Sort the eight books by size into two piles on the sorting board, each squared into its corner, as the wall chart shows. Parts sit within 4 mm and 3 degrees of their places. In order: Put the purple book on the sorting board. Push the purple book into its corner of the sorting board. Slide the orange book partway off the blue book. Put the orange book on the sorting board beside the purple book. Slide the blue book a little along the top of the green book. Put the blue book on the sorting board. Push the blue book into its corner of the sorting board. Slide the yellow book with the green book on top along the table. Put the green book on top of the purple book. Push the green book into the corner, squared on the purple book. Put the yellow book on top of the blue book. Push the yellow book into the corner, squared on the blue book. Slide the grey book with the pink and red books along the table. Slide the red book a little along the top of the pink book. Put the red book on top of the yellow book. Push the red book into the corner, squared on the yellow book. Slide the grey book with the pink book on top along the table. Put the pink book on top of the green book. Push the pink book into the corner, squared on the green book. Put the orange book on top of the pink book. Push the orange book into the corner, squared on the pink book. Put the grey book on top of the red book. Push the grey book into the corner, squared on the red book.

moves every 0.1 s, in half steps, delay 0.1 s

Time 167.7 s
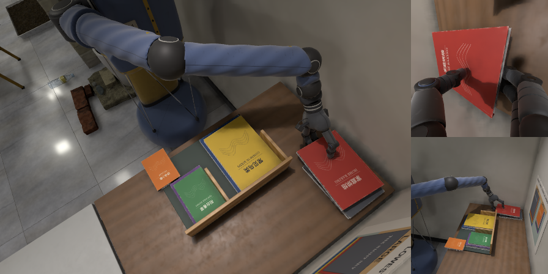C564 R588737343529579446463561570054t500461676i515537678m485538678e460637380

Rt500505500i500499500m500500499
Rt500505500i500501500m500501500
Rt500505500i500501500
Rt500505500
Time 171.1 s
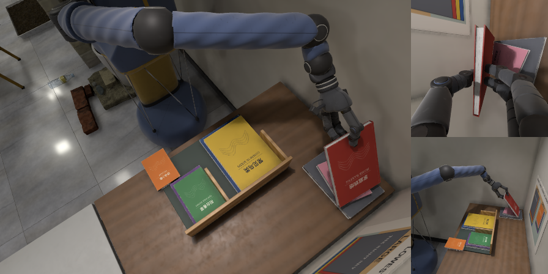C564 R594689332538558428472581551010t500486676i515519676m485519676e455614386

R456402509
R420430520497498497500
R392456525e412436448
R377474528498498499500e406440448
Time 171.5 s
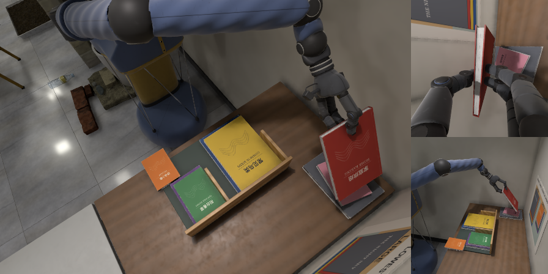C564 R579674336540557428473582550010t500487676i515519676m485520676e441599379

R376478531500496500500e407448451
R378480532e408456455
R378480530499498502500e411460462
R378480532499498502500e412464466
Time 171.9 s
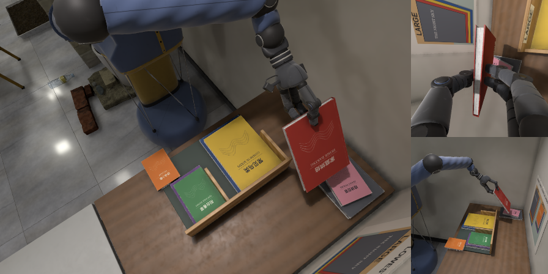C564 R553670342542557429471582549010t500487676i515519676m485520676e419587370

R378480532499498502500e411466470
R378480532500498500500e410466474
R378482532500498500500e411470477
R378486532499498502500e410474480
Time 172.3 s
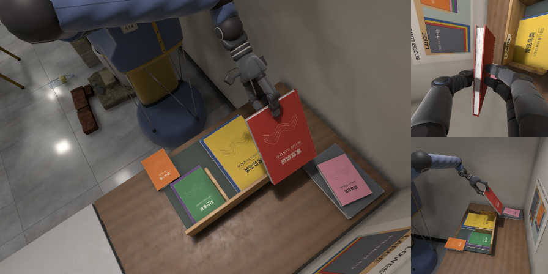C564 R526666349544557431470582549010t500487676i515519676m485520676e398579364

R382494533499498502500e414474488
R392516532e428454514
R408536526500500500500e449434544
R444542518t500522487m500488496e479442550
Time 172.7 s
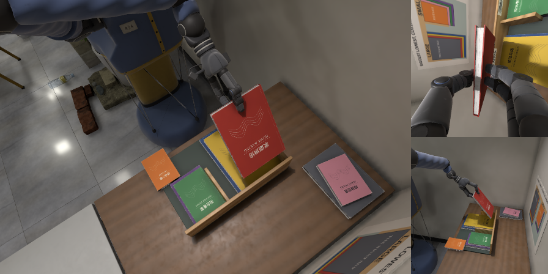C564 R503669354545557431469582548010t500487676i515519676m485520676e383568368

R477534510499500502500e502464538
R495522503e508486519
R498508501e501498502
Re499502496
